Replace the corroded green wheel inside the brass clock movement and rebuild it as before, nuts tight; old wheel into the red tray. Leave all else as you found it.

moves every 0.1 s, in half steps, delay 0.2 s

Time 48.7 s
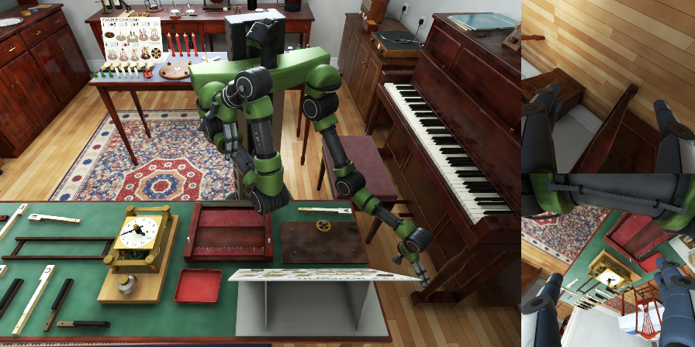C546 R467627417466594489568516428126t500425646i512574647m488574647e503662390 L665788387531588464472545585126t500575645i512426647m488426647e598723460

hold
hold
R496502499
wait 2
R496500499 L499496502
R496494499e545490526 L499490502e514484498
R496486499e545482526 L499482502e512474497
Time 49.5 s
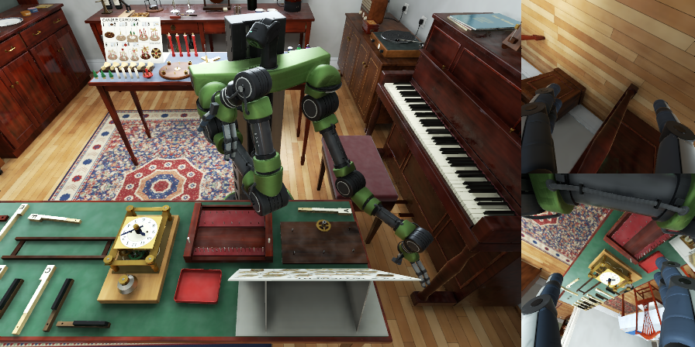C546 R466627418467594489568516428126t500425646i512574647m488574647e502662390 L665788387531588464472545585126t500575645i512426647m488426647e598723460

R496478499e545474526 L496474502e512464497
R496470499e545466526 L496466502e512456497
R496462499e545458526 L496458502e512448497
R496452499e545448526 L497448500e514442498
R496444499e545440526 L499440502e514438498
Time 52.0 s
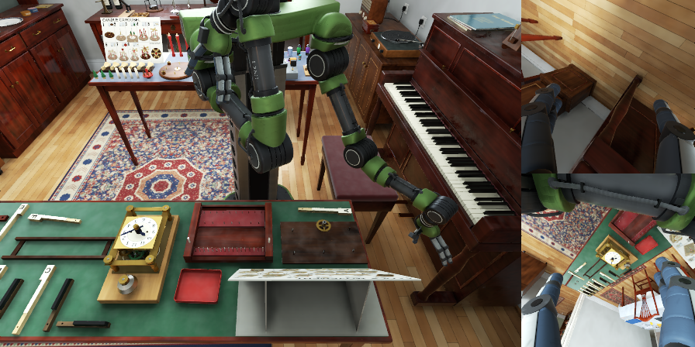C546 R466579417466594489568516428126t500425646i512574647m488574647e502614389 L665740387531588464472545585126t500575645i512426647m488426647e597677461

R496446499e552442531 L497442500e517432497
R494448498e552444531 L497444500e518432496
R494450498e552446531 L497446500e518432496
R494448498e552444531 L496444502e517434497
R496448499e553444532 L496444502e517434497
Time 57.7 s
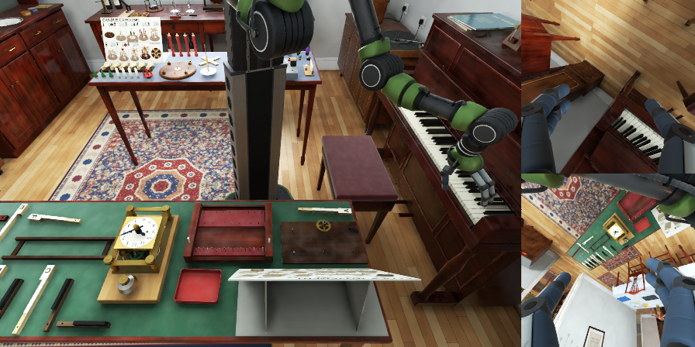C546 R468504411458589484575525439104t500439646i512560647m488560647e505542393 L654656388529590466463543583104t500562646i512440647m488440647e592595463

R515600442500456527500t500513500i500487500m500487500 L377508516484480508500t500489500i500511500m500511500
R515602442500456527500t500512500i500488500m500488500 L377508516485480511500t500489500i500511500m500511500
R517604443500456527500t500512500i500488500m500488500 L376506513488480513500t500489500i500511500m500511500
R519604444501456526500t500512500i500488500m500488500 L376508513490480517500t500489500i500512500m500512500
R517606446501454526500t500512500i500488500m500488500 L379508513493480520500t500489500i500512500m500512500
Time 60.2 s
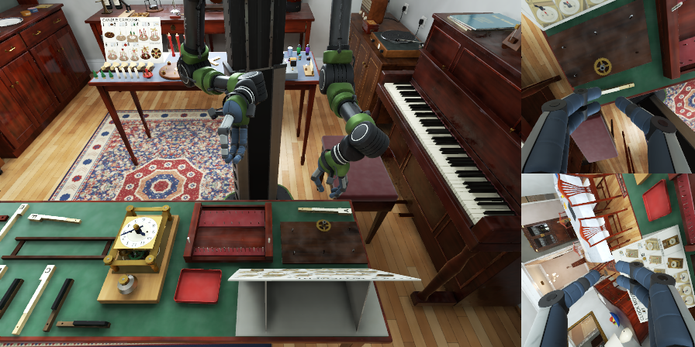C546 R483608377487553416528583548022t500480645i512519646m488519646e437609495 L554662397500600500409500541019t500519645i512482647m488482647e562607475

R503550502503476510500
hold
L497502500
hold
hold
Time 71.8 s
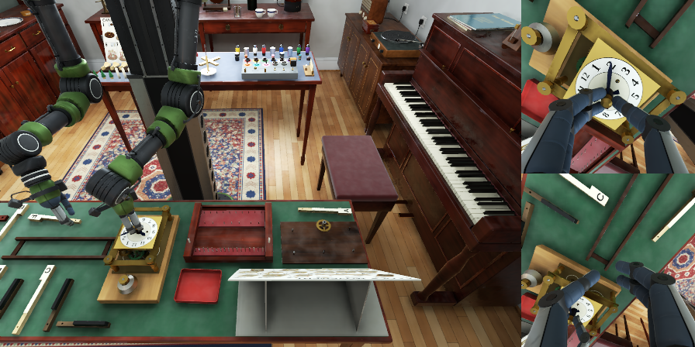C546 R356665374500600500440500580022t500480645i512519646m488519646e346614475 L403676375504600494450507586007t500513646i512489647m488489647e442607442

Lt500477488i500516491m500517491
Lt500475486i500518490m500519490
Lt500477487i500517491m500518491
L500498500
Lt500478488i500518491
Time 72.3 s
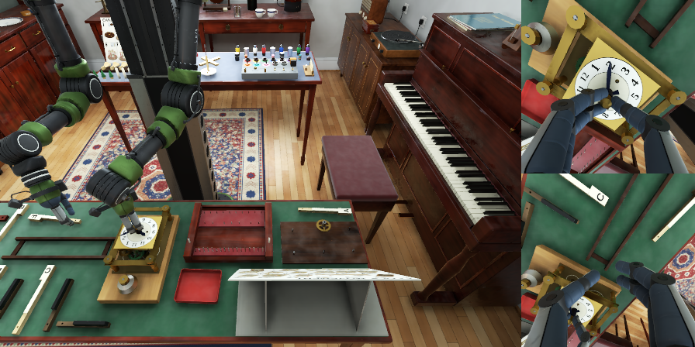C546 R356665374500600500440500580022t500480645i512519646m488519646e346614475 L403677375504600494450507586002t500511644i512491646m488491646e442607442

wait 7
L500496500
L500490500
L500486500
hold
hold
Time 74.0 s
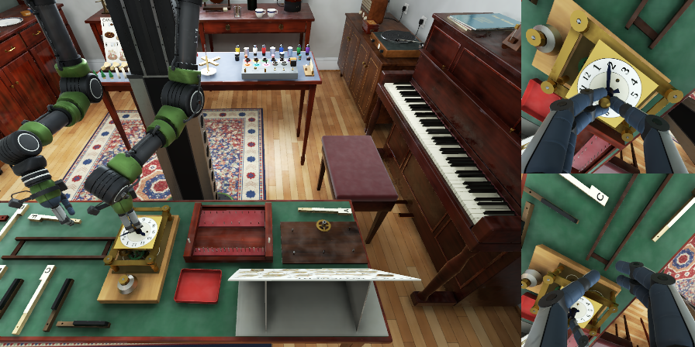C546 R356665374500600500440500580022t500480645i512519646m488519646e346614475 L403675375504600493450508586000t500509643i512490646m488495645e442607442

L502486504t500486493i500516492m500508496
L502486504t500487495i500515493m500507497
hold
L502496501t500488495i500514493m500506497
hold
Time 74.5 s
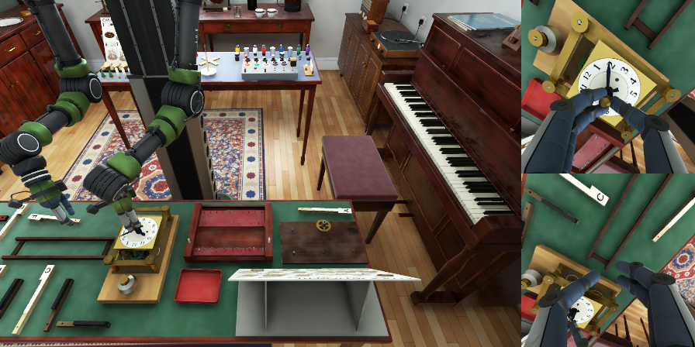C546 R356665374500600500440500580022t500480645i512519646m488519646e346614475 L403673375504600493450508586000t500509644i512490647m488494645e442607443

Lt500488495m500506498
Li500514494
Lt500491496i500512495m500504499
L500496503t500492497i500511495m500504498
L500490503t500493497m500503498
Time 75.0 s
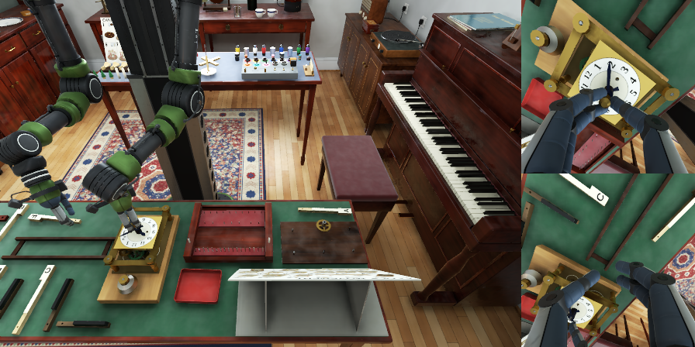C546 R356665374500600500440500580022t500480645i512519646m488519646e346614475 L403673375504600493450508586001t500509644i512490646m488494645e442607443

L500486503t500494498i500510496m500503499
R516502502 L514486505500496500500m500502499
R542506501 L537492510500486500500
R577510500502500501500 L567496517502474501500m500502499
R609512501 L594500524500462503500
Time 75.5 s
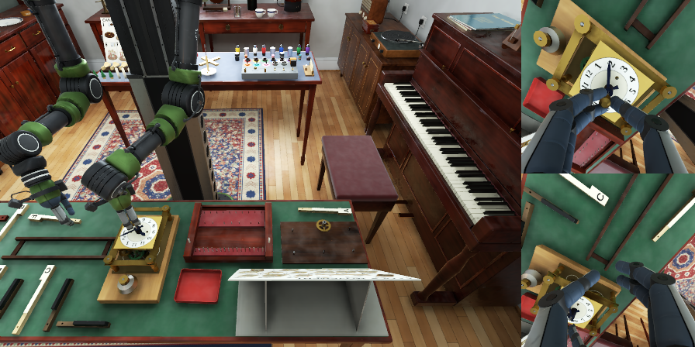C546 R357665374500600500440500580022t500480645i512519646m488519646e346614475 L403671375504600493450508586002t500510645i512490646m488493646e443607443

R632514500503500502500 L612500530500456503500t500494498i500509496
R642516500 L621502532500452503500
R644516499502502501500 L622502533502450501500
R643518501502502501500 L622502533502450501500
R632518500 L622502533500450500500
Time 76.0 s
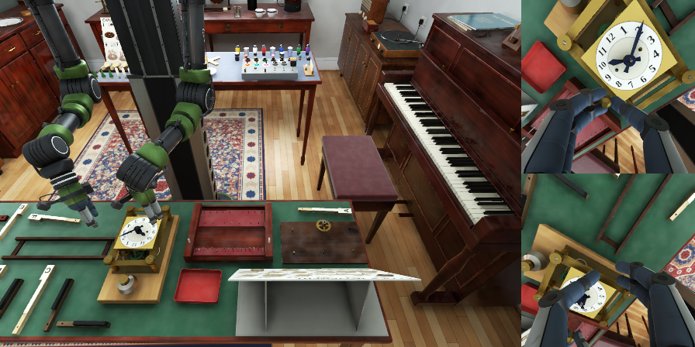C546 R377667374498600502440498580022t500480645i512519646m488519646e347614471 L420670380504600495431506572002t500510645i512490646m488493646e451611454

R609520501502500501500 L621502534500450500500
R579518501 L621502534501450498500m500501500
R548512503 L621500534501450498500
R523508502 L621500534501450498500
L621500534501450498500
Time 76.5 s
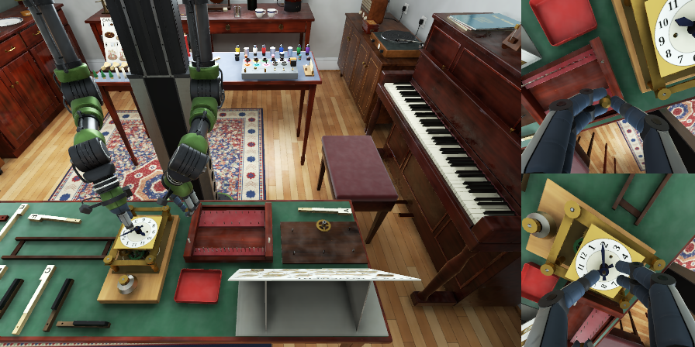C546 R400670374497600503441496580022t500480645i512519646m488519646e352613463 L442670385504600496412505547002t500510645i512490646m488493646e456614467

L621502534501450498500
L621502532501452498500
L622502533501452498500
L622502533501450498500
L622500533501450498500
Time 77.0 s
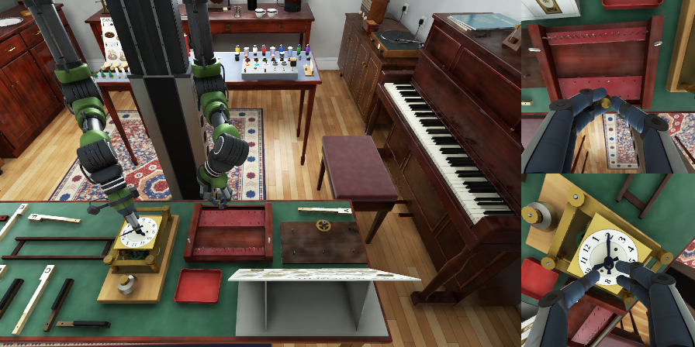C546 R404671374497600503441496580022t500480645i512519646m488519646e353613462 L469670393504600499401504511002t500510645i512490646m488493646e457614473

L622500533501450496500
L621502532501450496500
L620504533501450496500
L621512534501450496500
L621522534501452496500
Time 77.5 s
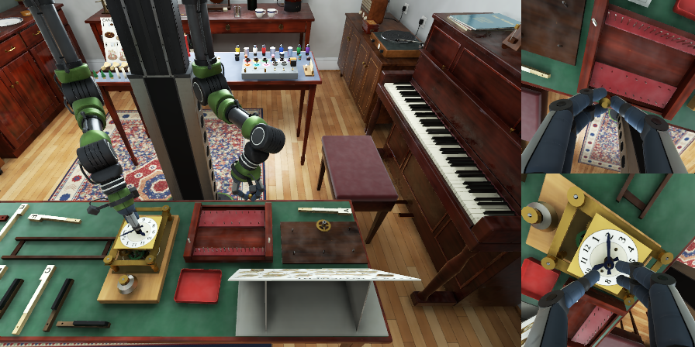C546 R404671374497600503441496580022t500480645i512519646m488519646e353613462 L494670399505600502403505477002t500510645i512490646m488493646e458614473

L618544532501454496500
L607568529501456496500
L588594525500464497500
L565616520501472498500
L542622514500482497500
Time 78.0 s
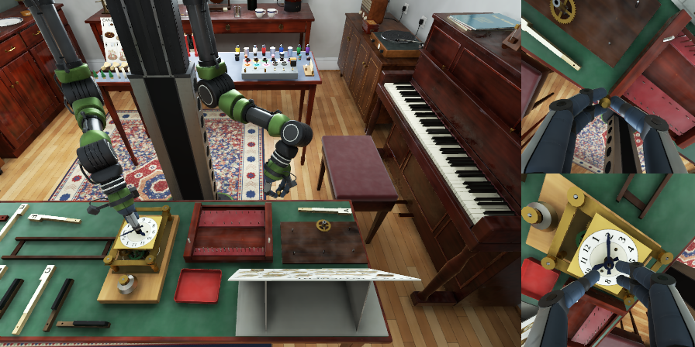C546 R404671374497600503441496580022t500480645i512519646m488519646e353613462 L515674405506600504414507449002t500510645i512490646m488493646e464614469

L523614509
L508592506500488497500
L502564504500478497500
L499542502497466498500
L499530502497460498500
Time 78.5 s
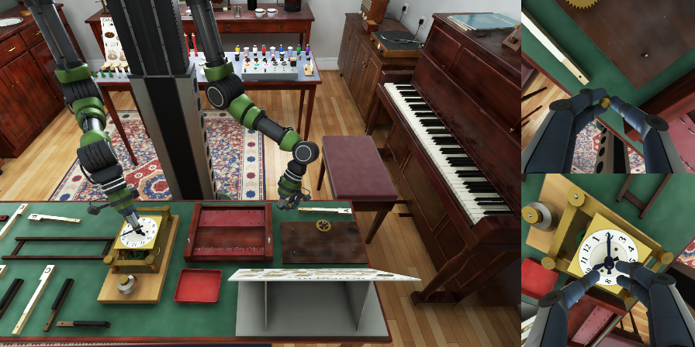C546 R404671374497600503441496580022t500480645i512519646m488519646e353613462 L527698408506600505424508435002t500510645i512490646m488493646e472612465

L497524500
L497516500498496499500
L497512500500522500500
L499508502502536501500
L499506502502536501500
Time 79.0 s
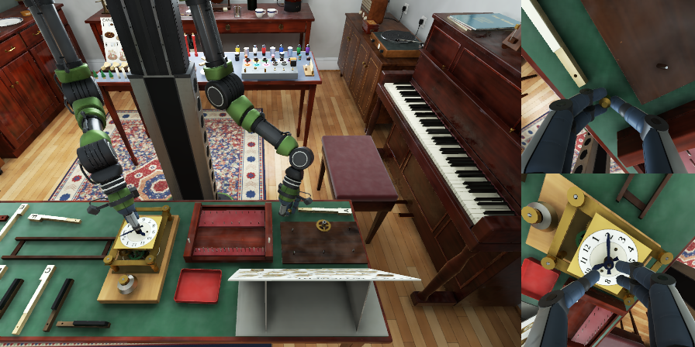C546 R404671374497600503441496580022t500480645i512519646m488519646e353613462 L527705408506600505438507422002t500510645i512490646m488493646e471612465

hold
Lt500497499i500505498m500501500
Lt500501500i500501500m500501500
Lt500502500i500499500m500498500
Lt500503500i500498500m500497500
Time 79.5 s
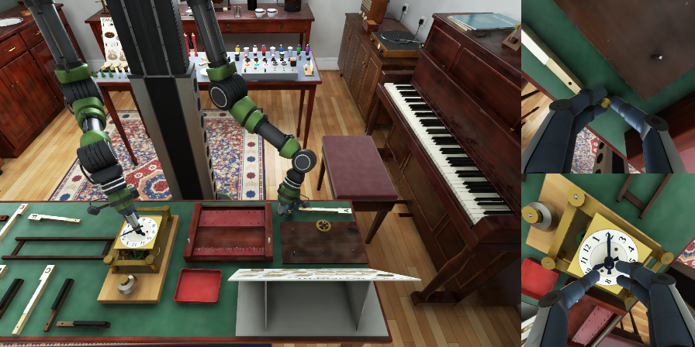C546 R404671374497600503441496580022t500480645i512519646m488519646e353613462 L527706408506600505424508435002t500510645i512489646m488492646e474611463

Lt500504500i500497499m500495500
Lt500509500i500493499m500489500
Lt500510501i500493499m500488500
Lt500510501i500494499m500487500
Lt500508502i500497500m500490501
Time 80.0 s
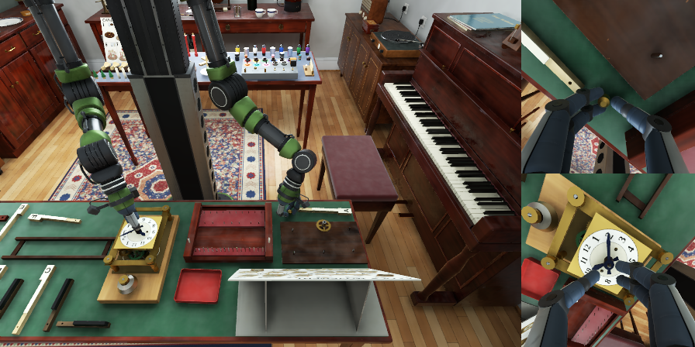C546 R404671374497600503441496580022t500480645i512519646m488519646e353613462 L527706408506600505424508435010t500514644i512484647m488489646e474611463

Lt500507501m500492501
Li500501500
L499502502t500505501i500502500m500498501
Li500503500m500502501
Lt500503501i500503500m500505500
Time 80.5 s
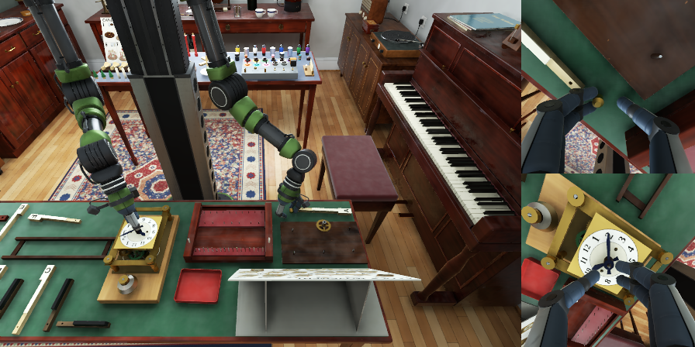C546 R404671374497600503441496580022t500480645i512519646m488519646e353613462 L527705408506600505424508435028t500522645i512477647m488476646e474611463

Lt500502502m500505500
Lt500501501
Lt500500501i500501500m500502500
Lt500500501
Lm500501500
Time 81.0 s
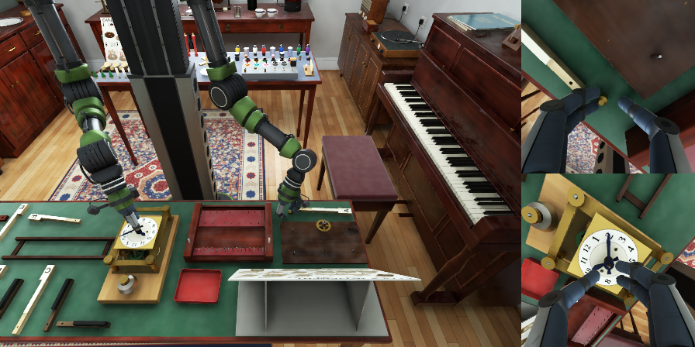C546 R404671374497600503441496580022t500480645i512519646m488519646e353613462 L527705408506600504424507435026t500523646i512481646m488480647e474611463

Lt500500501
R502500501 Lt500499500
hold
hold
Lt500499500
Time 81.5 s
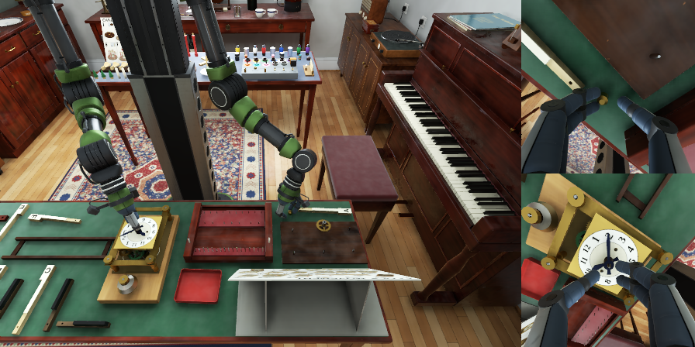C546 R404671374497600503441496580022t500480645i512519646m488519646e353613462 L527705408506600504424507435024t500522646i512481646m488481647e474611463

Lt500498500
hold
Lt500498499
R499502502
R494512501
R492520501500502500500
R492522501
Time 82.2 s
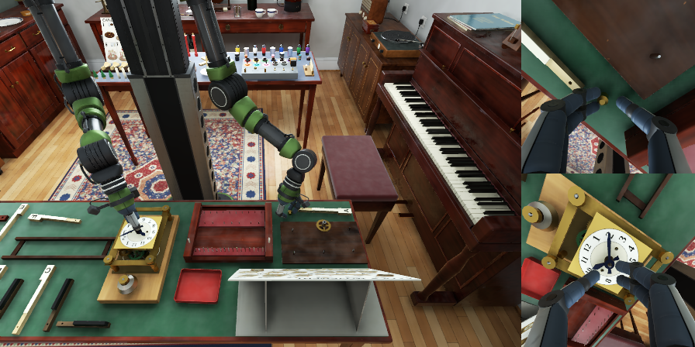C546 R404671374497600503441496580022t500480645i512519646m488519646e353613462 L527705408506600504424507435022t500520645i512481646m488481647e474611463

R494520501t500503500i500496500m500496500
R496528502t500504500i500495500m500495500
R499536502t500504500
R499530502t500504500i500495500m500495500
Rt500504500i500495500m500495500
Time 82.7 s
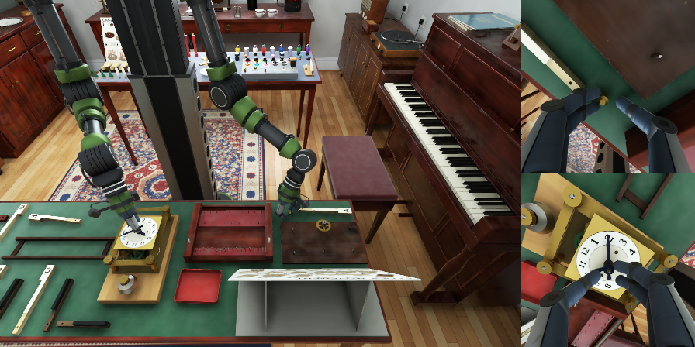C546 R403675374497600503441496581017t500482645i512516646m488516646e353613462 L527705408506600505424507435022t500520645i512481646m488481647e474611463

Rt500504500i500495500m500495500
Rt500501500i500499500m500499500
Rt500503498i500497498m500497498 Lt500501501
Rt500507497i500495497m500495497
Ri500494497m500494497
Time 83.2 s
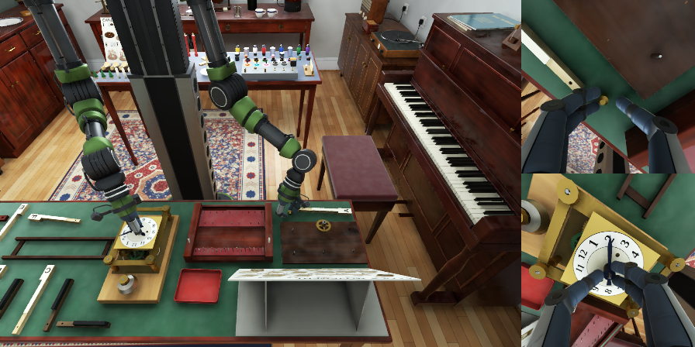C546 R404678374497600503441496581010t500485646i512512647m488512647e353613462 L527705408506600505424507435022t500520645i512481646m488481647e474611463

Rt500508497i500494498
R499502502
hold
R499494502 L499494502
R499482502 L499478502
R499470502 L499466502
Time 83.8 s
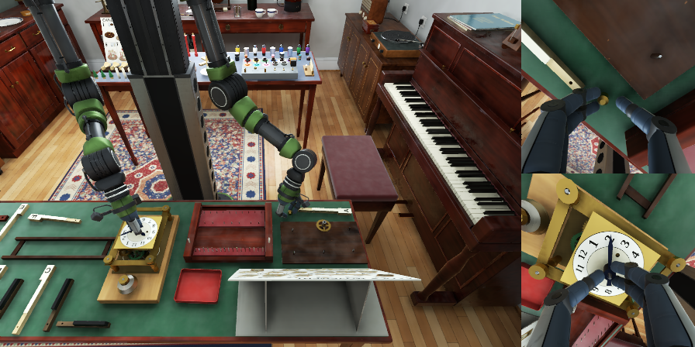C546 R404678374497600503441496581008t500487645i512512646m488511646e353613462 L527705408506600505424507435022t500520646i512481646m488481647e474611463

R499462502 L499462502
R496464502 L497454500t500499499i500501500m500501500
R497470500 L499436502
R487480511 L499410502
R469488525500498500500 L499384502
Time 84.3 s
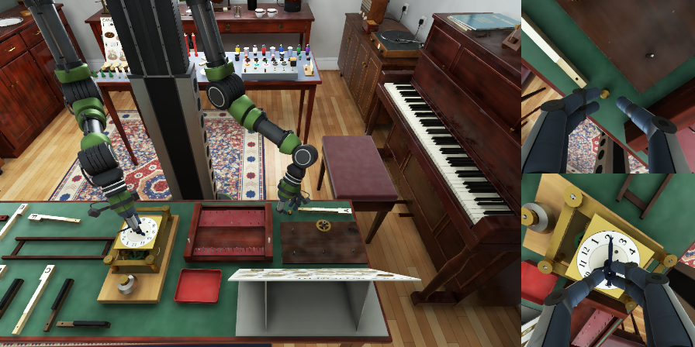C546 R404673374497600503441496581008t500487645i512512646m488511646e353613462 L527699408506600505424508435022t500520646i512481646m488481647e472612465

R444494546 L487370498
R421498564500496500500 L466368495
R404502576500494500500 L435392487500498500500
R397508583500494500500 L402426478500496500500
R396518585500494500500 L374460469500494503500
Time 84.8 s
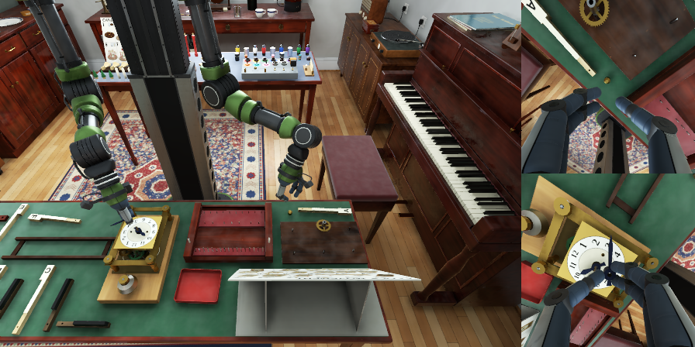C546 R397670379497600503440496580008t500487645i512512646m488511646e349614469 L526678408506600504424508435020t500519645i512482646m488482647e467613468

R398534581500494500500 L359484466500492503500
R405554574t500506498i500493497 L354496465499492502500
R416576567500496500500 L353500464499492502500
R433596555500496500500 L353502464499492502500
R452612542 L353502464498492503500
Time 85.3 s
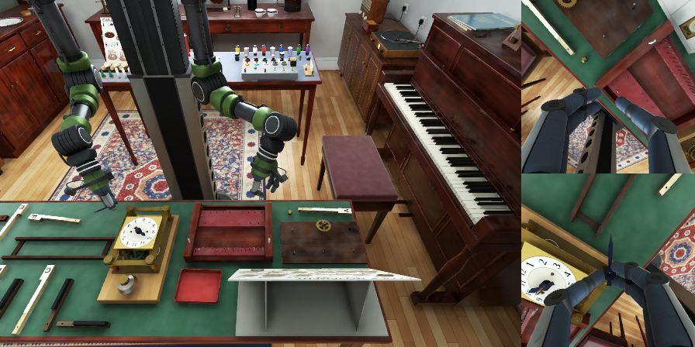C546 R376674395497600503437496578008t500487645i512512646m488511646e342613489 L503668401506600505427508432020t500519645i512482646m488482647e456614476

R468616526 L356502463496492502500
R483606517 L356502463496492502500
R491590508 L354502462498492503500
R496572505 L353502464498492503500
R499554502 L353502464498492503500
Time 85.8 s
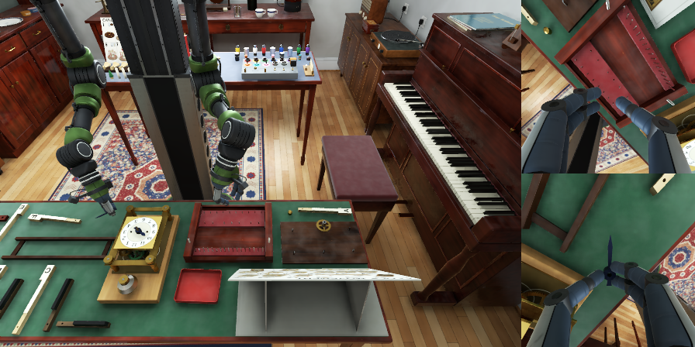C546 R366695402497600503436496576008t500486645i512512646m488511646e342612495 L474668394506600505431507428020t500519645i512482646m488482647e453614484

R499536502 L353502464499492502500
R499522502 L354502462498492503500
L354502462498492503500
Rt500503499i500497499m500497499 L354502462498492503500
Rt500499500i500499500m500499500 L353500464499492502500
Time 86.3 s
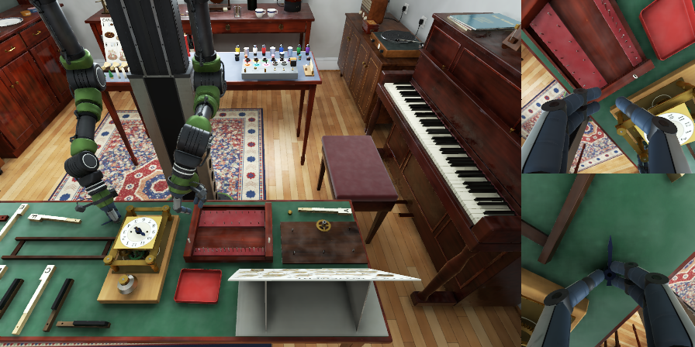C546 R366705403497600503436496576008t500486645i512512646m488511646e343613492 L445668386505600505435507424020t500519645i512482646m488482647e456614483

Rt500498500i500502500m500502500 L353500464499492502500
R502500501t500497500i500503500m500503500 L353500464498492503500
Rt500497500i500504500m500504500 L374512469498494503500
Rt500495500i500506500m500506500 L409534478
Rt500497500 L447544488499496502500
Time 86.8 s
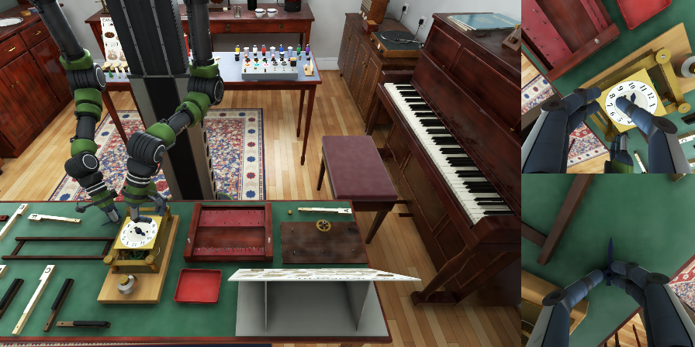C546 R366706403497600503436496576012t500484645i512513646m488513646e343613491 L416668377504600504439506421020t500519645i512482646m488482647e454614470

Rt500497500m500504500 L475536497
L490520500
hold
hold
hold
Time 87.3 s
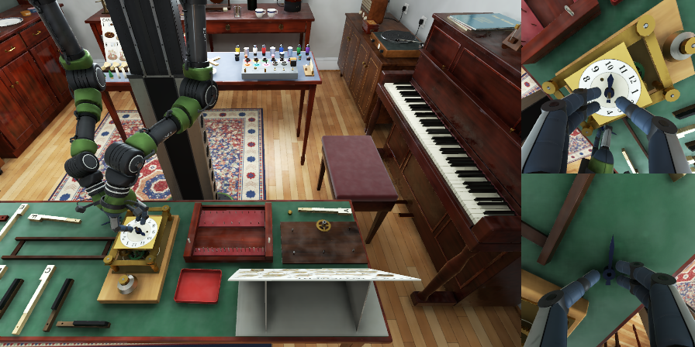C546 R366705403497600503436496576022t500479645i512519646m488519646e343613491 L404674374503600504441505419020t500519645i512482646m488482647e450613464

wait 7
R502502501
hold
hold
L499516502
L497530500500498500500t500497500i500504500m500505500
L497542500t500496500
L497546500i500505500m500505500
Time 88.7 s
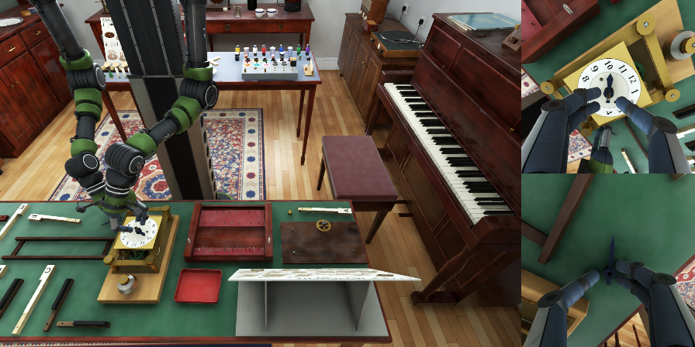C546 R366705403497600503436496576023t500479645i512519646m488519646e343613491 L403674374503600504441504419020t500519645i512482646m488482647e450613464

L500534500t500496500i500505500m500506500
Lt500496500i500505500m500505500
Lt500498500i500502500m500501499
Lt500499499i500502499m500503498
L500506503t500496498i500504498m500506497
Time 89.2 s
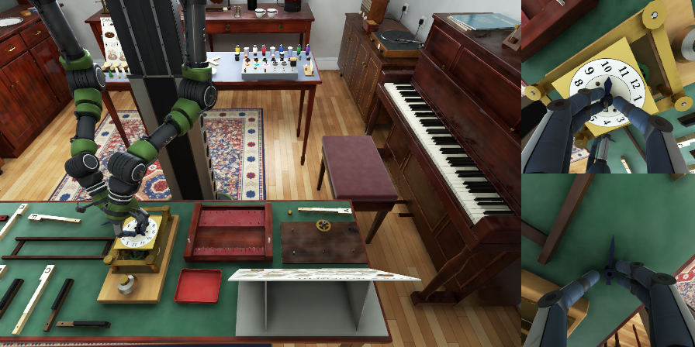C546 R366705403497600503436496576023t500479645i512519646m488519646e343613491 L403681374503600504442505419010t500515645i512487647m488487647e449613463

Lt500493497i500506497m500508497
hold
hold
R500484503 L500490503
R500470503 L500478503
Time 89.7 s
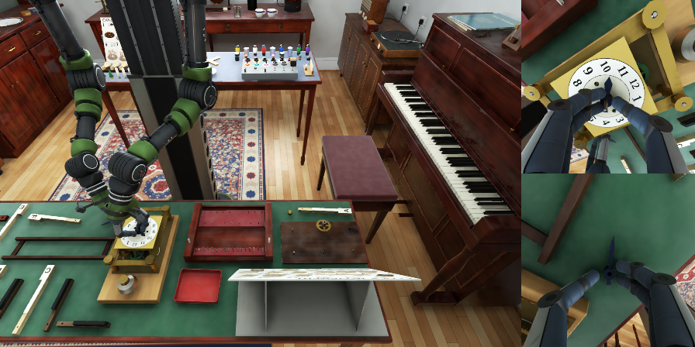C546 R366705403497600503436496576023t500479645i512519646m488519646e343613491 L403681374503600504442504419008t500514644i512488646m488488646e449613463

R500462503 L502464501t500495499i500504499m500506498
R500464503t500495500i500505500m500505500 L502458501t500497499i500503499m500505498
R500468503t500487500i500514500m500514500 L502458501
R500466500t500479500i500521500m500522500 L500462503
R500456500t500474500i500526500m500526500 L500472503t500496499
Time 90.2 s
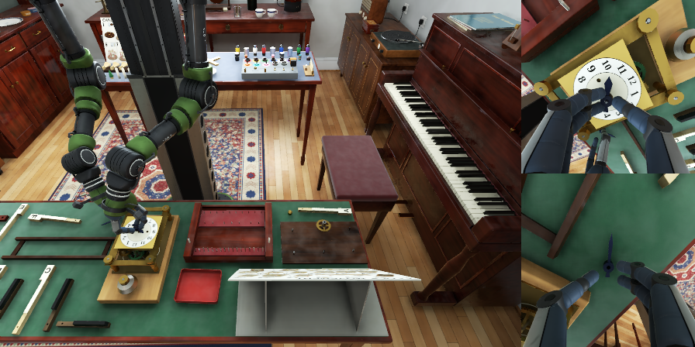C546 R366700403497600503436496576027t500477645i512521646m488521646e343612494 L403676374503600504442504419009t500514645i512488646m488488646e450613463

R502446501t500473500i500528500m500528500 L504480505
R500434503t500472500i500529500m500528500 L512488524500502500500
R500430503t500475500i500527500m500526500 L522492548500506500500t500495498i500504499
R502426501500498500500t500482499i500519499m500519499 L536496579500512500500
R506426499500496500500 L547500602500518500500t500494498
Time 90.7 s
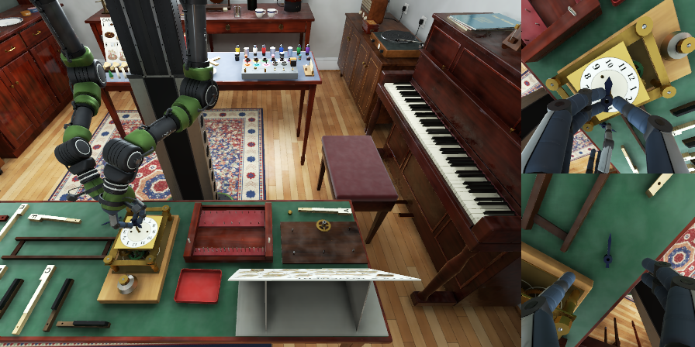C546 R366689403497600503436496576104t500439646i512560647m488560647e342612497 L404671375503600504441504419009t500514645i512488646m488488646e450613464

R513428492500492500500t500496500 L553506616500520500500i500504498
R522432487500486500500m500501500 L556514620500520500500
R530442480500482500500 L555526617500520500500i500505498
R536456474501476498500 L553542614500520500500
R539470471501474498500 L547564602500518500500
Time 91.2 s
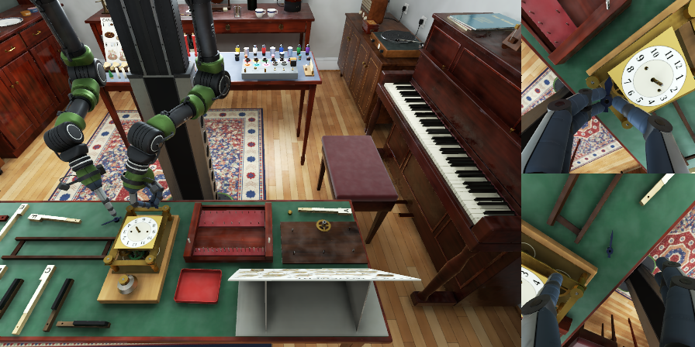C546 R368675401497600503432496573126t500425645i512574646m488574646e342611498 L413671396503600503432504426008t500514645i512488646m488488646e459614483

R540480470501474498500 L541584590500514500500
R540488470500474497500 L532604568500510500500
R540494470498474499500 L523616549500508500500
R539498471498474499500 L513612529
R540500470498472499500 L507600515
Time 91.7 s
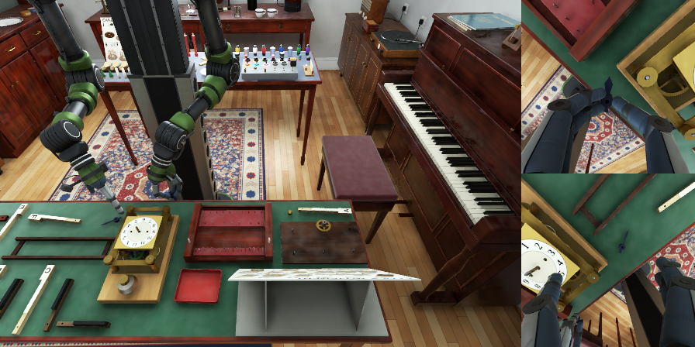C546 R376669396498600503420497560126t500425646i512574646m488574646e342613489 L421686414503600503425504434008t500514645i512488646m488488646e467610500

R539502471500472497500 L502580507500496500500t500493497m500506498
R540502470500474497500 L500564503500494500500
R540502470500474497500 L500546503500496500500
R541502471500474497500 L499530502500502500500
R541500471498474499500 L499516502500504500500
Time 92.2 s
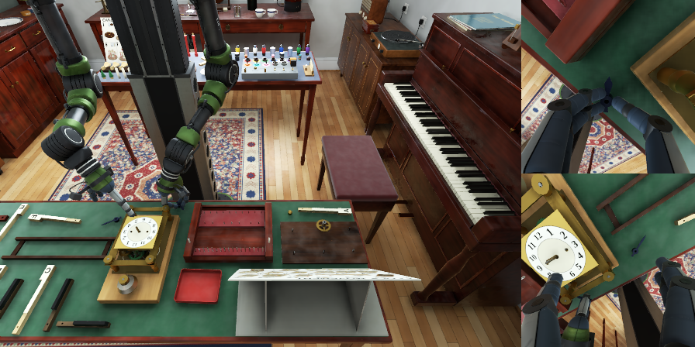C546 R384669389498600502410498544126t500425646i512574646m488574646e344614480 L422703417503600503425505434008t500514644i512488646m488488646e466611498

R540500472498474499500 Lt500495498i500504498m500505498
R539502471498472499500 Lt500498500i500501500m500502500
R539502471498472499500 Lt500501500i500499500m500499500
R539500471500472497500 L500500503t500502500i500498500m500498500
R539500471500474497500 Lt500504500i500497500m500497500
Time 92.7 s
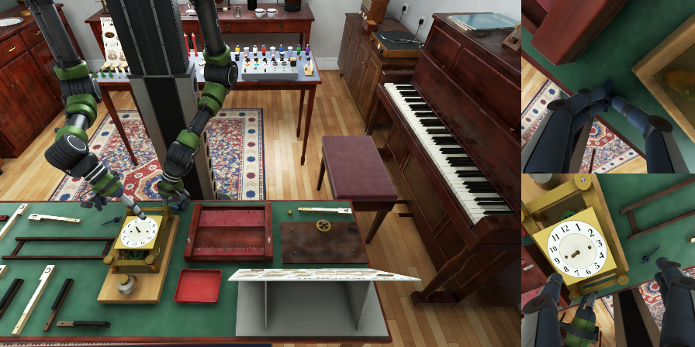C546 R392669383499600501404499527126t500425646i512574646m488574646e347614471 L422706417503600503424505435009t500514645i512488646m488488647e465611496

R540500472500474497500 Lt500505500i500496500m500496500
R541502471498474499500 Lt500505500i500494500m500494500
R537510473498476499500
R532518476498478499500 Lt500502501
R521524485
